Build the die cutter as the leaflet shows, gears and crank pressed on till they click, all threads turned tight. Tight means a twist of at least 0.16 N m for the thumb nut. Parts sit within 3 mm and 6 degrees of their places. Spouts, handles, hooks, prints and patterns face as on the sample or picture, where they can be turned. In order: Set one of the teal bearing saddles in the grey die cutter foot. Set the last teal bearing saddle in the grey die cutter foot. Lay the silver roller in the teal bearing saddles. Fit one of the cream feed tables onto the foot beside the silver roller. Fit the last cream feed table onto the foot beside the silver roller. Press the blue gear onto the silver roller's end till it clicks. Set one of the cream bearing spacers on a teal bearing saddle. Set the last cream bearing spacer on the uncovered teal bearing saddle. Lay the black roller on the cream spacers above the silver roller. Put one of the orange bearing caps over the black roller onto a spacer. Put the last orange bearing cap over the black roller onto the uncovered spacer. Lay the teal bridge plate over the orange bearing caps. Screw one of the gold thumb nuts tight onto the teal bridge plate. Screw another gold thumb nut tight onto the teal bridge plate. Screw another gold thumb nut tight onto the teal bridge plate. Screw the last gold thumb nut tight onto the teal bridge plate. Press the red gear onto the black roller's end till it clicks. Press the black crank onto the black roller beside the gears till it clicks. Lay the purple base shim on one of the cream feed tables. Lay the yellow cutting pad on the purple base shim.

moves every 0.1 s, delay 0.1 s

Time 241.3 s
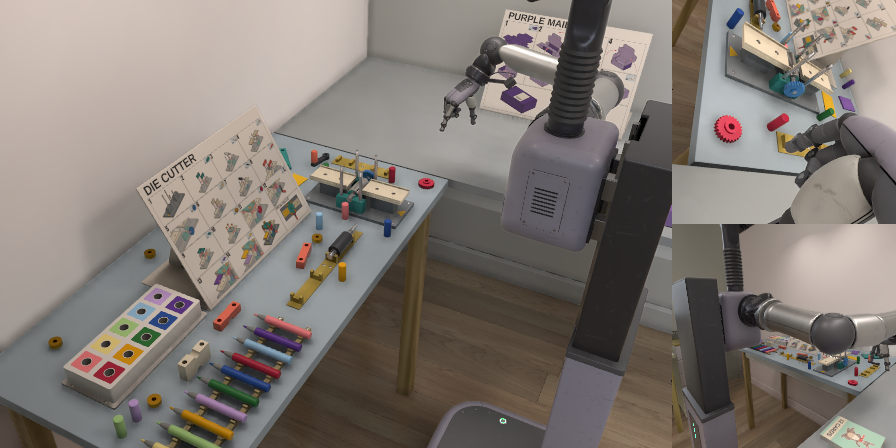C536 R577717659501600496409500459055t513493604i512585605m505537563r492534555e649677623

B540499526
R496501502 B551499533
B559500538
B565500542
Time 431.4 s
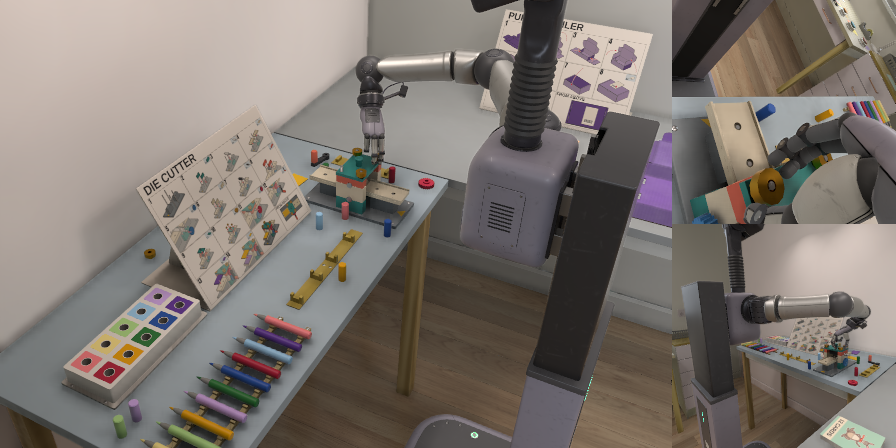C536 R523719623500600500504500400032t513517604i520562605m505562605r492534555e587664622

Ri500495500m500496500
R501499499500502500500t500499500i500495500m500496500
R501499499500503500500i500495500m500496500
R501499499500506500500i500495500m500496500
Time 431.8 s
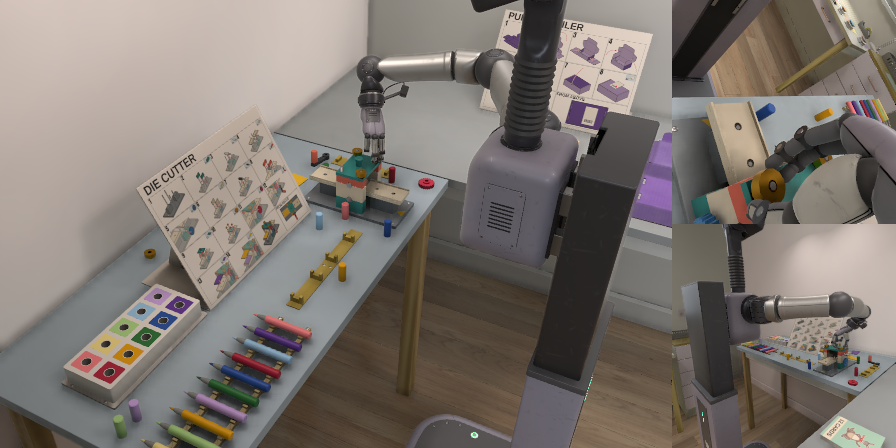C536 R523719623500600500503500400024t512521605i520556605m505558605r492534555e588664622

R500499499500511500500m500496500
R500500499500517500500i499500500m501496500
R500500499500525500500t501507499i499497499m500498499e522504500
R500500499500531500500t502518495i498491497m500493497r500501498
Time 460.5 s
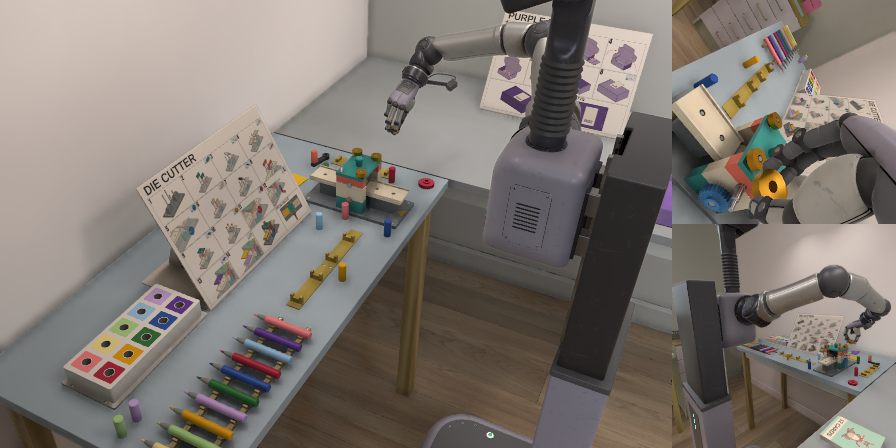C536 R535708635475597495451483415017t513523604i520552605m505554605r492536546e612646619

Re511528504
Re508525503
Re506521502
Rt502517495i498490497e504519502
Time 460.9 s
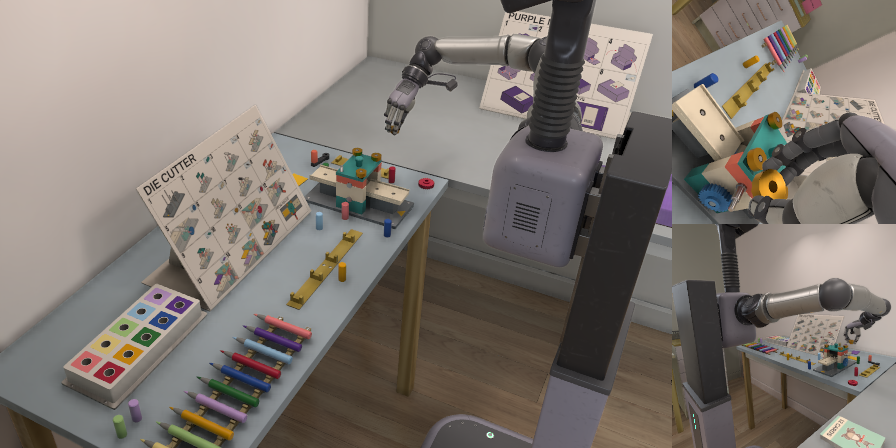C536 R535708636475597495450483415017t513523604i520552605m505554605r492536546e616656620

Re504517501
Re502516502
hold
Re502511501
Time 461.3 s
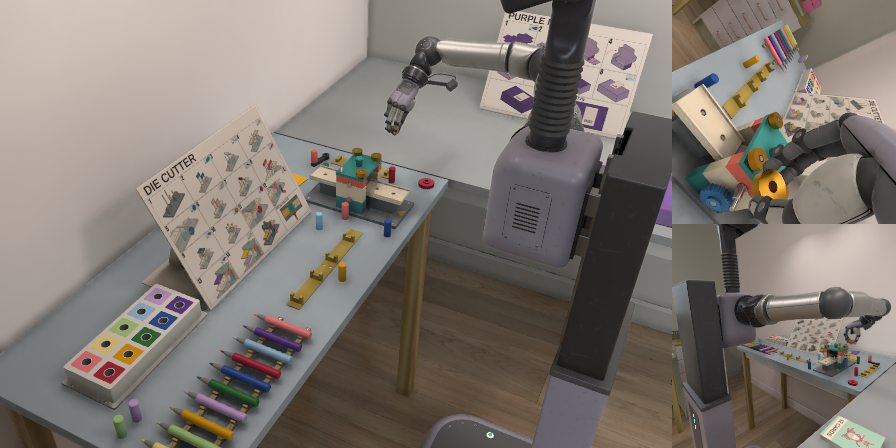C536 R535708636475597495450483415017t513523604i520552605m505554605r492536546e617662621

Re502511501
hold
hold
hold
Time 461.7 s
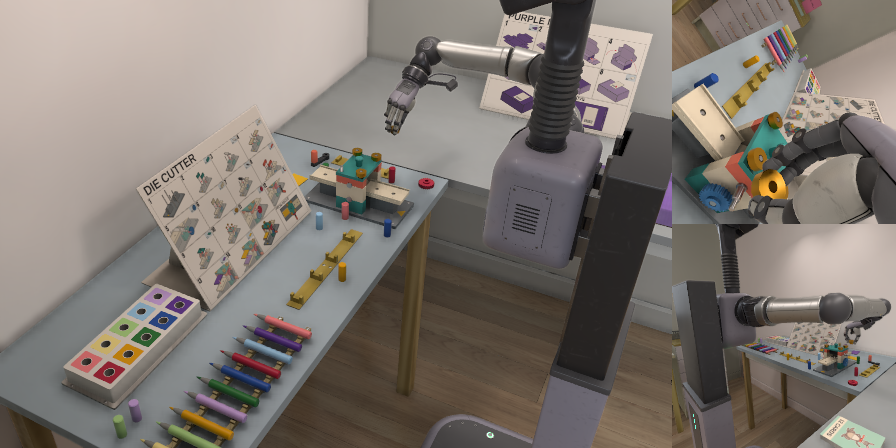C536 R535708636475597495450483415017t513523604i520552606m505554605r492536546e617665621

hold
R493496493500500499500
R484494487501500497500
R469495476501501494500
R457498468502502491500
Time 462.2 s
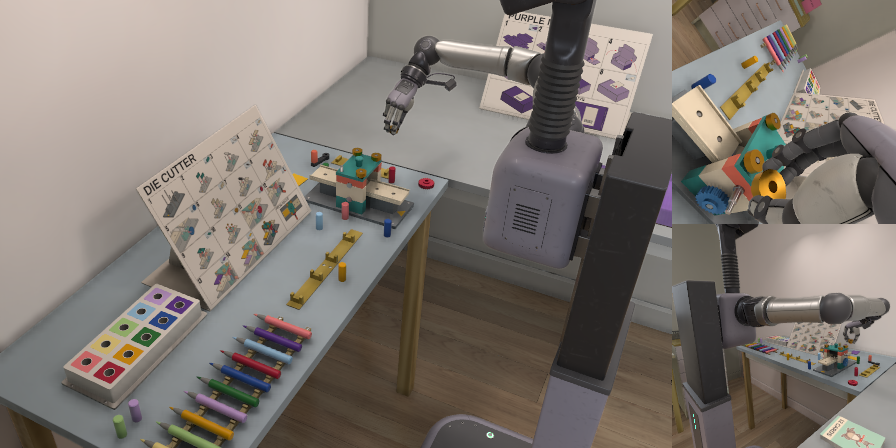C536 R533707634476597495450484415017t513523604i520552605m505554605r492536546e616665621

R447503459502502488500
R442507456502502487500
R443510456502502488500
R449511461502502489500
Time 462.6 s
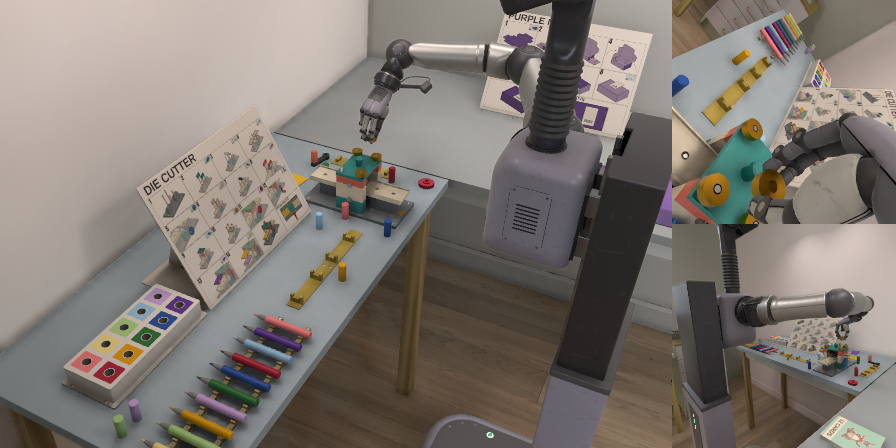C536 R518707623488599498447492415017t513523604i520552606m505554605r492536546e603661622

R461511469502501492500
R474510478501501495500
R486506487
R494502494500500499500e492505499
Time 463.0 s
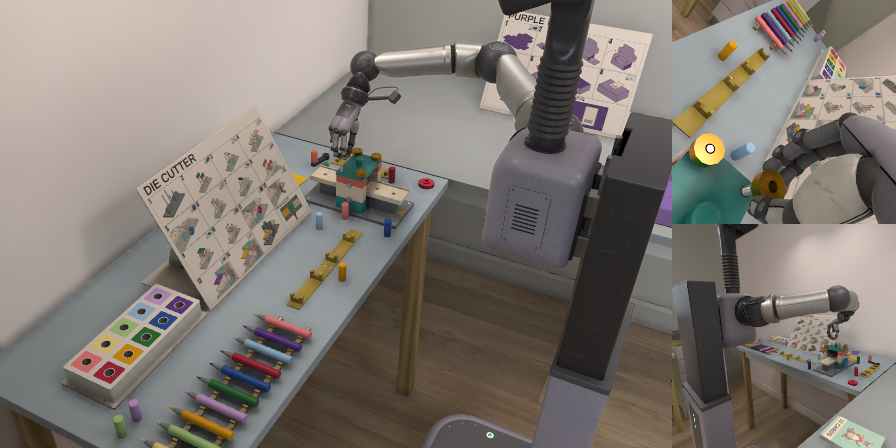C536 R503712612499600500445500416017t513523604i520552606m505554605r492536546e586659620

Re497505500
hold
hold
hold
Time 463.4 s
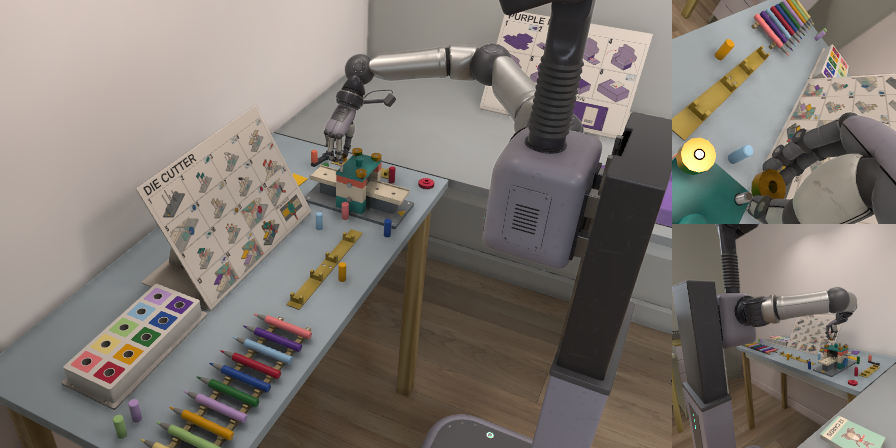C536 R502712610500600500445500416017t513523604i520552606m505554605r492536546e584660620

R501500499
R501502500
R501505500
R501506500
R501506500
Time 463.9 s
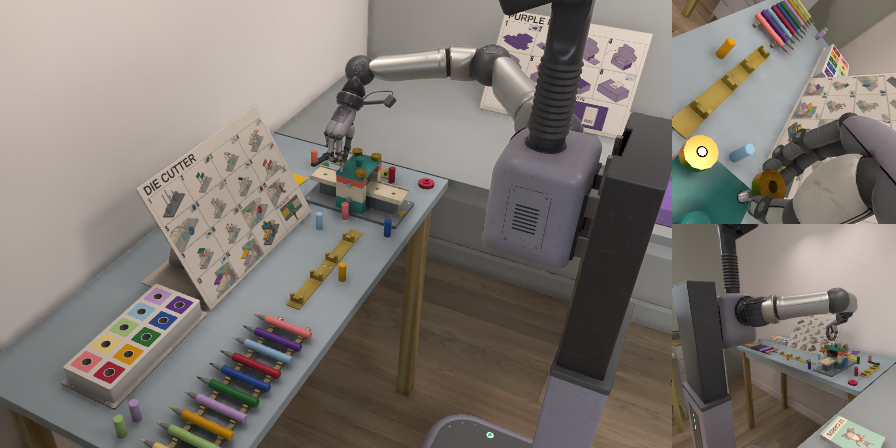C536 R502713611500600500445500416017t513523604i520552606m505554605r492536546e584660620

R501506500
R501506499
R501506499
R500506499
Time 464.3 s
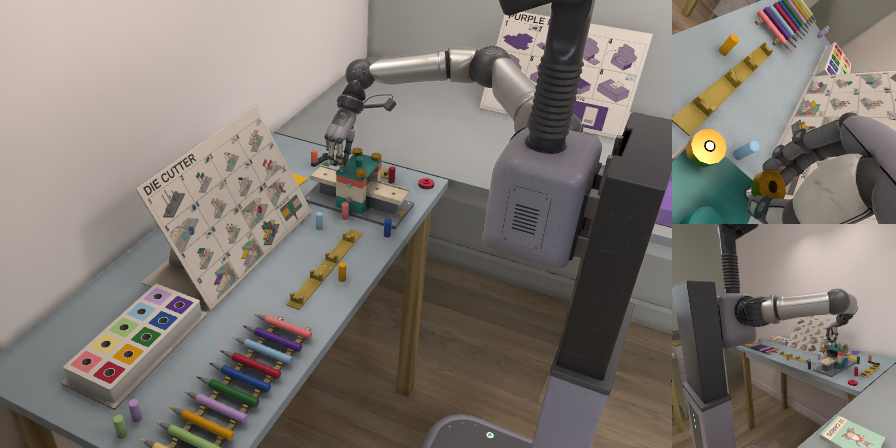C536 R502716611500600500445500416017t513523604i520552606m505554605r492536546e584661620

R500505499
R500506499
R500505499
R500505499
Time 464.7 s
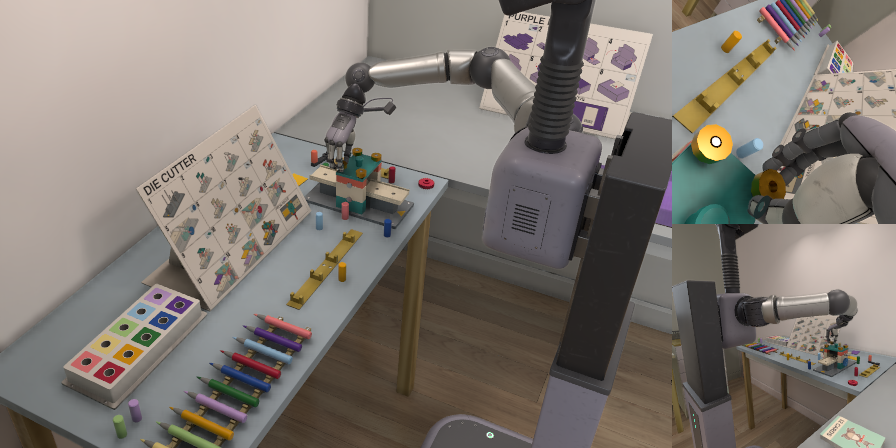C536 R502718611500600500445500416017t513523604i520552606m505554605r492536546e584662620

hold
hold
R500499499
hold
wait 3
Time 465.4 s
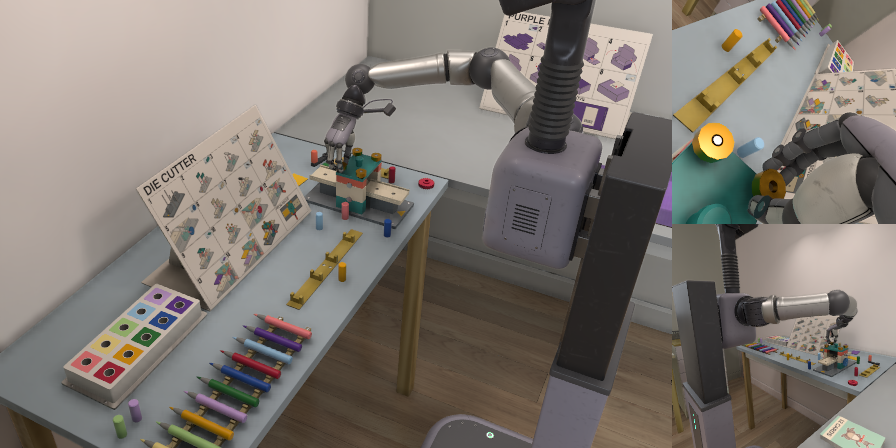C536 R502719611500600500445500416017t513523604i520553606m505554605r492536546e584662620

hold
R499501498t500511497i499493498m500496499
R498503498t500503500i500498500m500499500
R497503497t500499500i500501500m500501500
R497502496t500498500i500503500m500503500
R496502496t500498500i500504500m500504500
R496501495t500496500i500507500m500506500r500500501
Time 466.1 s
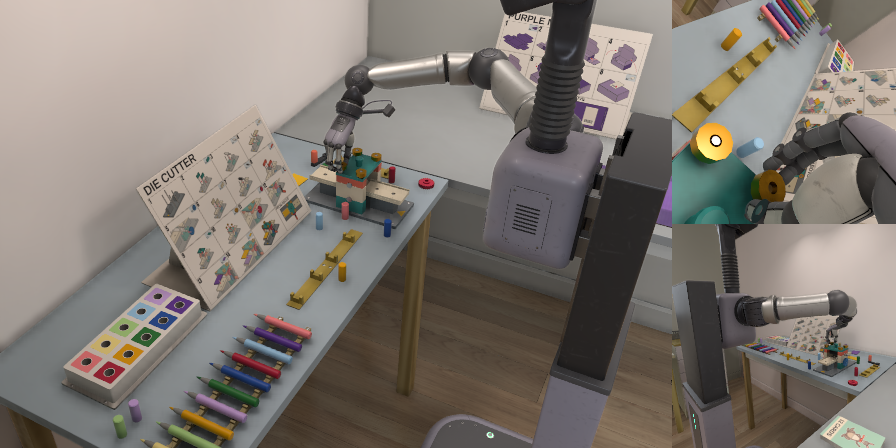C536 R501719610500600500445500416023t513519605i520554606m505556605r492536546e583662620

R496501495t499497499i500507500r500499504
R498500495m500503500r500497505
R502500492r500498506
R506500488
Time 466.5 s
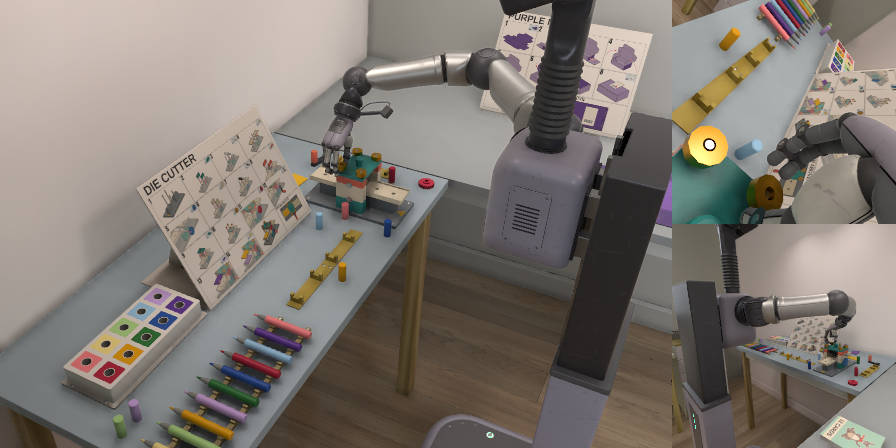C536 R501719609500600500445500416036t513513604i520562606m505561605r492534551e582662620

R505500483t499504500r500500504
R501499480i500499500
R493499481t501508500
R486499485t500510500
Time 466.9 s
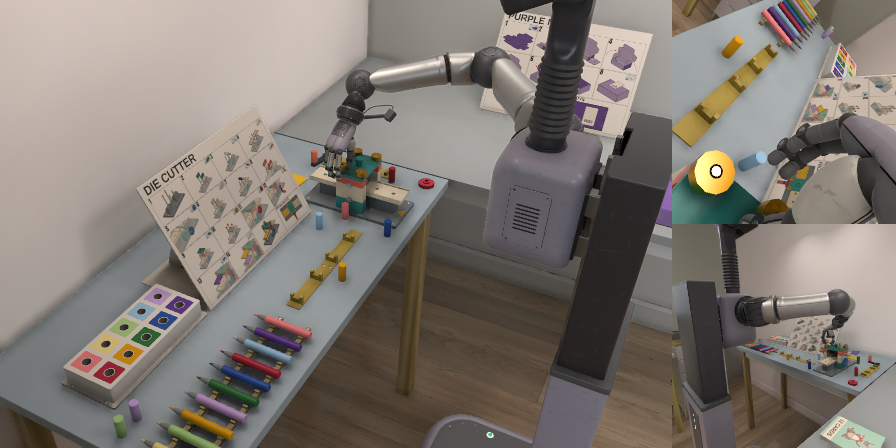C536 R502719605500600500445500416039t513510605i520562606m505561605r492534555e584662620

R481499494t498511499
R480499502
R484499511t495505499
R491499516t496501500
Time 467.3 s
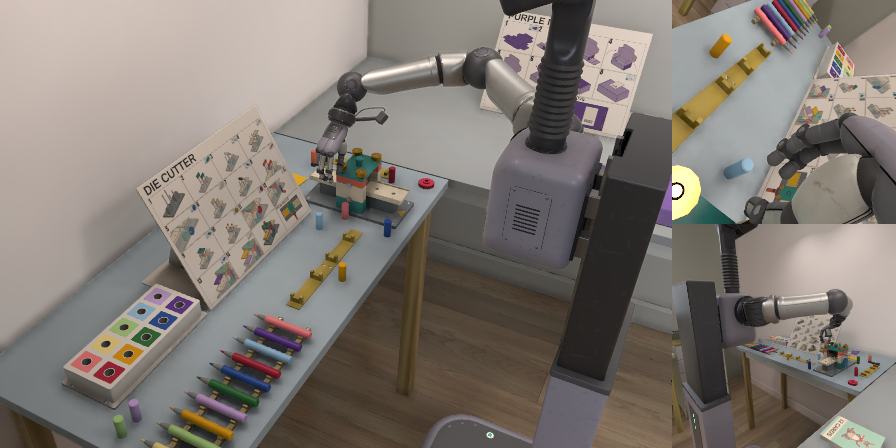C536 R496719603500600500445500416027t514521604i520561606m505561605r492534555e580661619

R500500517t498498500
R508499515t500495501
R514499510t500494501
R518499504t501493501
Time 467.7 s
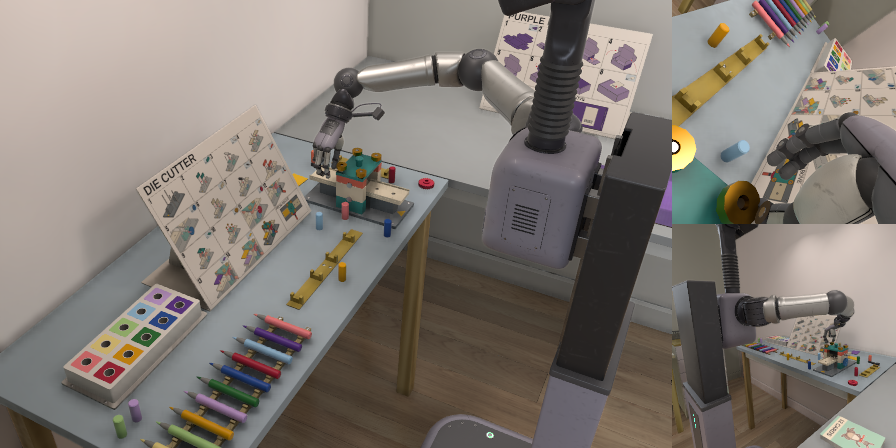C536 R496719608500600500446500416027t510522604i520561606m505561605r492534555e578662618

R519500495t503493501
R517499487t506494501
R509499481t508498501
R501499479t508502500
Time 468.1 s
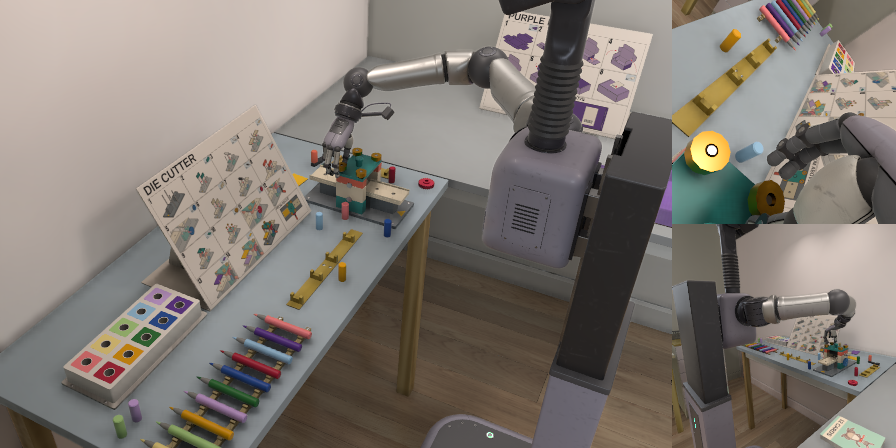C536 R502719608500600500445500416038t509511605i520561606m505561605r492534555e583661620

R492499481t506506500
R486499486t503508499
R483499494t500508499e485505496
R482499502t497507499e484504495
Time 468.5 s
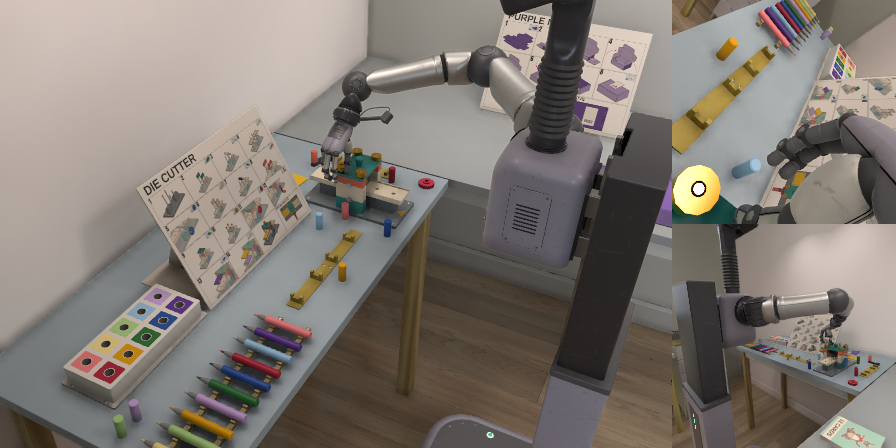C536 R499719602500600500445500416035t519514605i520561606m505561605r492534555e582661619

R486500510t495505500e487505496
R491500516t493502500
R500501518t493498500
R508500517t494495501
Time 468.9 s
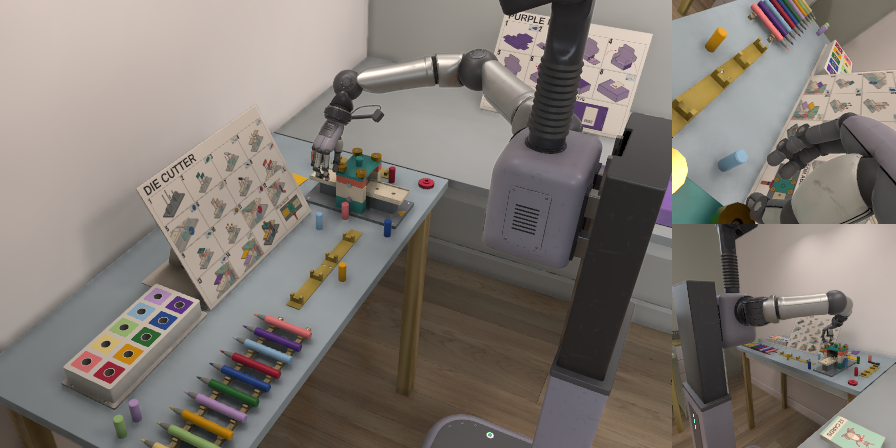C536 R495719604500600500445500416026t516523604i520561606m505561605r492534555e577662618

R515500510t497493501
R519499503t499492501
R519499494t502493501
R516499487t506494501
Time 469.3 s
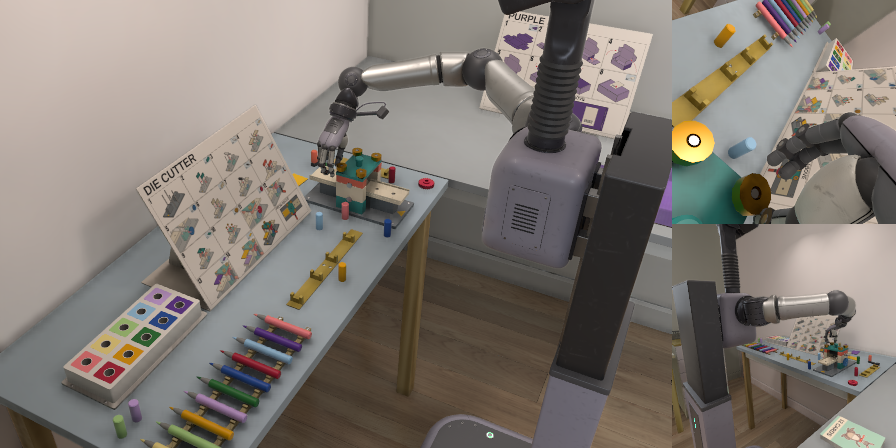C536 R499720609500600500445500416031t505517604i520561606m505561605r492534555e580662619

R509499481t508498501
R500499478t508502500
R491499480t506506500
R485499485t504508500
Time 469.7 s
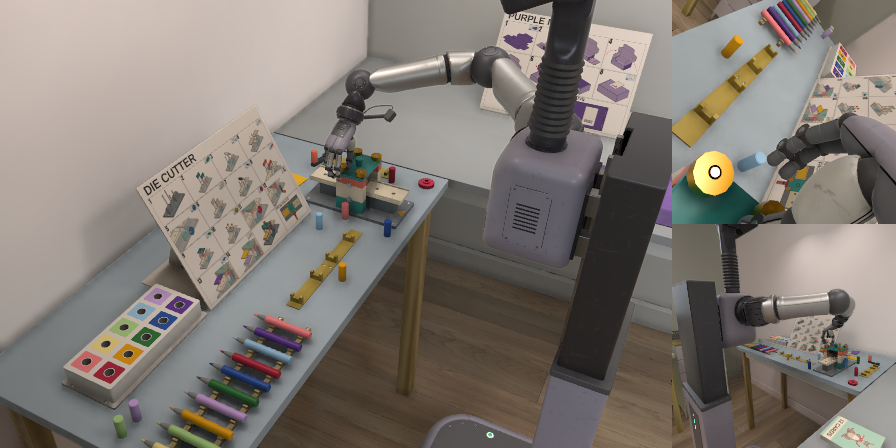C536 R502720605500600500445500416040t514508605i520561606m505561605r492534555e584661620

R480499494t500510500
R479499502t497509499
R482499512t495506499
R489500519t494502499
